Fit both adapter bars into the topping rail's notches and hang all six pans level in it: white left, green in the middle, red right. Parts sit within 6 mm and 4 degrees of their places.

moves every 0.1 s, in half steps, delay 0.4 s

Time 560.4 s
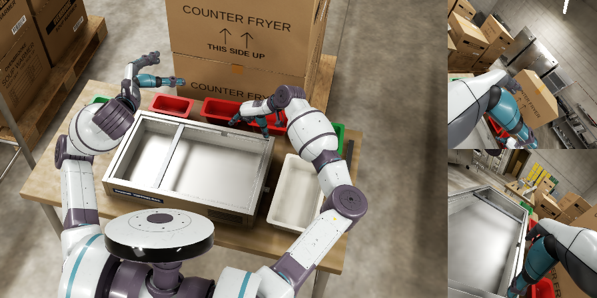C551 R515875575490599507407488536083t521488652i522629653m508554593e582836460 L452755529582521554556492418119t521513652i530370654m506370654e370834516

R613502475508496494500t500510500i500490500e544498454
R613500477508496494500t500509499i500490500e540498454
R613500475506498492500t500510493i500490499e536498456
R613500475506498492500t502511487i501490494e534494456
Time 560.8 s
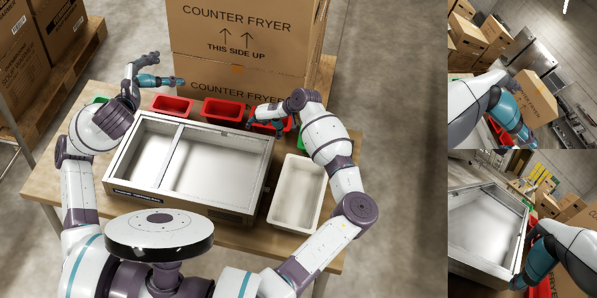C551 R535876571494599512406490534062t521503653i521617655m508554593e591835452 L453755529582521554556492418119t521513652i530370654m506370654e370834516

R613500475508498494500t502509484i501490488e532496458
R613502475508498494500i502491484e528500463
R615502474508498492500t501505493i503492487e526496465
R613502477508496492500t500504496i501497492e522492467
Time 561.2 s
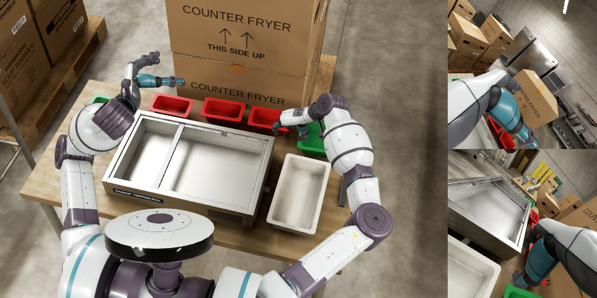C551 R558876566498599517405493531041t522517647i522603653m508554593e599835443 L452755529582520554556492418119t521513652i530370654m506370654e370834516

R613502475506496492500t500502498i500501501e519494471
R613502475506498494500t500506498i500496500m500500497e517494473
R613504475508498494500t500499500i500498499m501500500
R607512477508498492500t500500502i500498499m501500500
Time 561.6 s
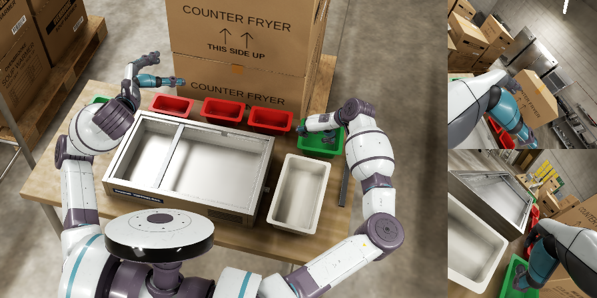C551 R581876561502597523404495529027t524525634i525591636m508554593e604834435 L453755529582520554556492418119t521513652i530370654m506370654e370834516

R597526479506498492500t500498500i500501499m500500501
R565542487
R532548494502500498500e502512496
R506536500
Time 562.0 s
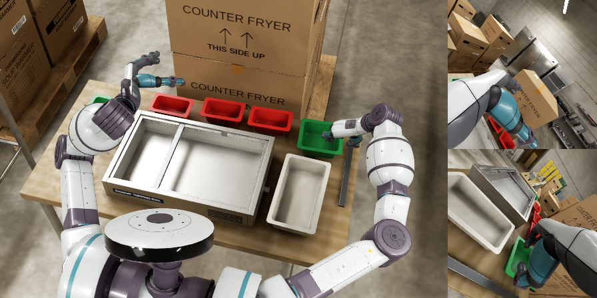C551 R604877556506596528404498527025t524526634i525590636m509554592e607834430 L452755529582520554556492418119t521513652i530370654m506370654e370834516

hold
R498500500500500498500
hold
R500504500
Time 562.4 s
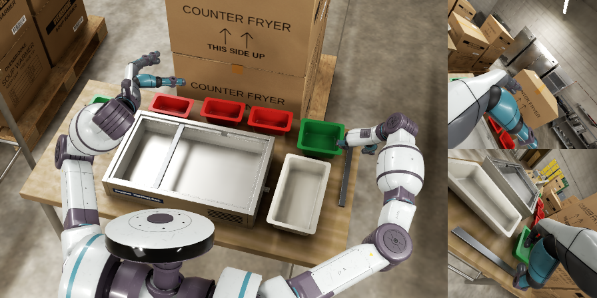C551 R614885554507595530403499526026t524526633i525590635m509554592e608836428 L453755529582521554557492418119t521513652i530370654m506370654e370834516

R500524500
R498548500
R498576500
R500592500
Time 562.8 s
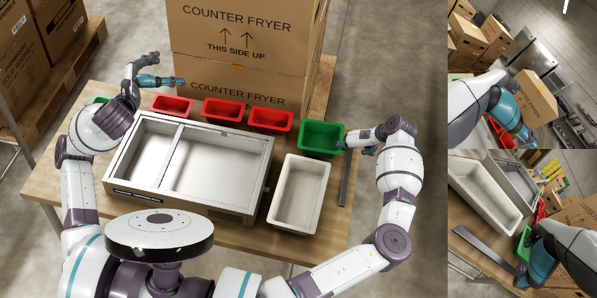C551 R613885554508595530403500526026t524526633i525590635m509554592e608836428 L452755529582520554556492418119t521513652i530370654m506370654e370834516

R500602500e488540505
R500596500e488534505
R500576500
R500554498
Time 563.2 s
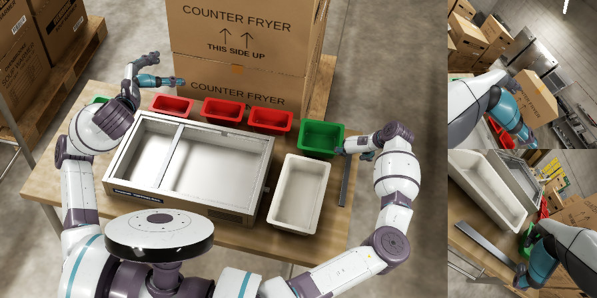C551 R613902554508595530403500526026t524526633i525590635m509554592e606843429 L452755529582521554557492418119t521513652i530370654m506370654e370834516

R500536500
R500524500
R500514500
hold
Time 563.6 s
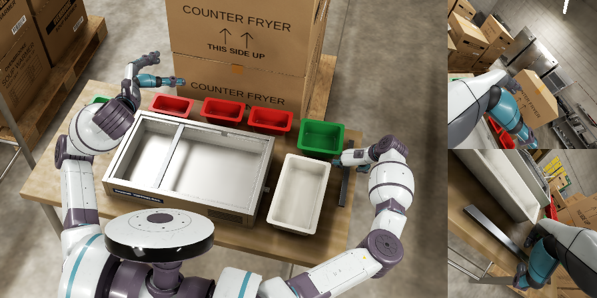C551 R613915554508595530403500526026t524526633i525590635m509554592e604849430 L453755529582521554557492418119t521513652i530370654m506370654e369834516

Ri500501501
hold
Rt501502500i500500501
Rt500505500i500496501
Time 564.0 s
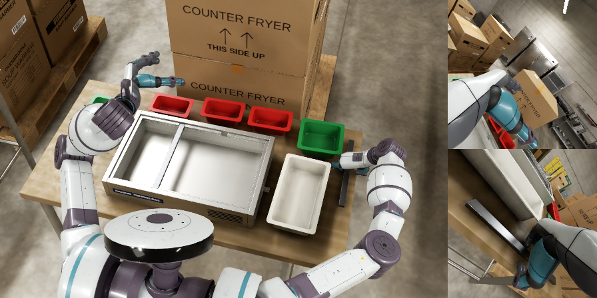C551 R613917554507595530403499526026t524526633i525590634m509554592e603850430 L452755529582520554556492418119t521513652i530370654m506370654e369834516

R502506498
Rt500504500
Ri500496501
Rt500502500i500496501
Rt500502500i500496501
Rt500502500i500496500
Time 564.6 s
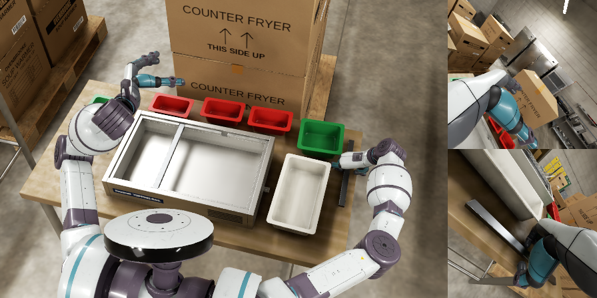C551 R613917554508595530403499526020t524531633i525587634m509554592e603851430 L452755529582520554557492418119t521513652i530370654m506370654e369834516

Rt500502500i501495500
Rt500502500i500500501
Rt500503500i500501501
hold
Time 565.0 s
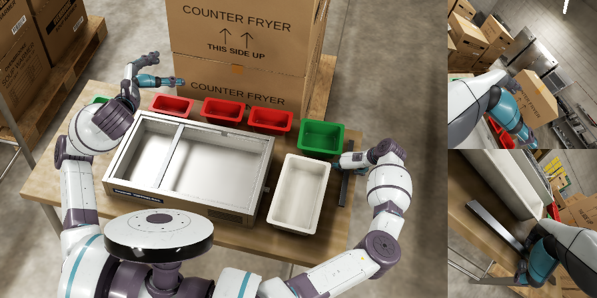C551 R613917554507595530403499526016t524533633i525584635m509554592e603850430 L452755529582520554556492418119t521513652i530370654m506370654e369834516

Rt500503500
hold
Rt500502500
hold
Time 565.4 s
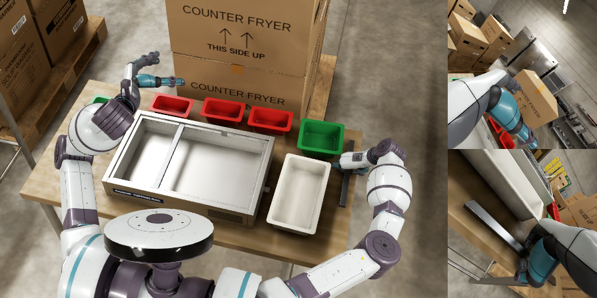C551 R613917554508595530403499526011t524537633i526583635m509554592e603850430 L452755529582520554556492418119t521513652i530370654m506370654e369834516

Rt500501500
Rt500501500
Rt500501500
R502504500t500493500i500501501
R502494500t500489502i499505501
R502480500t500487501i499509501
R500472500i499509500
R500472500t500497499i500503500
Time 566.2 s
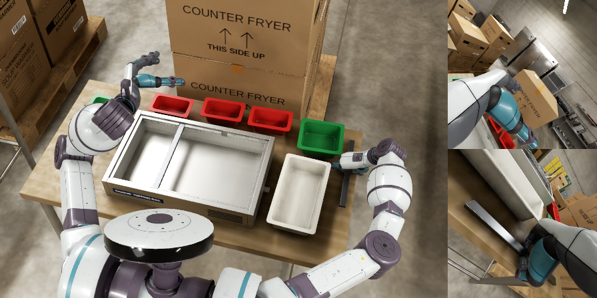C551 R613917554508595530403500526013t524536633i526583635m509554592e603850430 L452755529582520554556492418119t521513652i530370654m506370654e369834516

R500484500
Rt500500499
R500500500i500499500
hold
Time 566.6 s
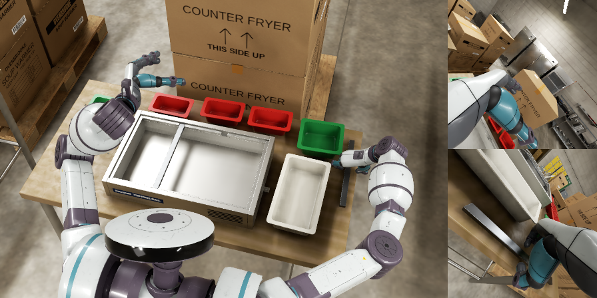C551 R613912554508595530403500526027t524526634i525592635m509554592e604849429 L452755529582520554556492418119t521513652i530370654m506370654e369834516

hold
hold
R500502500500498500500
R500506500
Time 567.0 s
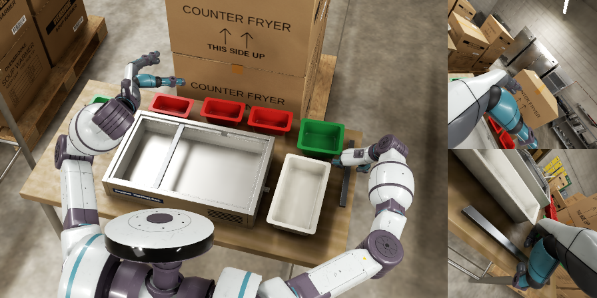C551 R613912554508595530403500526026t524526633i525591635m509554592e604848429 L453755529582521554556492418119t521513652i530370654m506370654e369834516

R500510500
hold
hold
hold
R500510500
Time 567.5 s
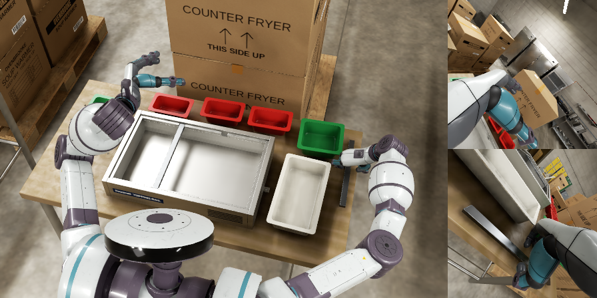C551 R613913554508595530403500525026t524526633i525591635m509554592e604849430 L452755529582521554556492418119t521513652i530370654m506370654e369834516

R500520500
R500526500
R500522500e500502500
R500514500
hold
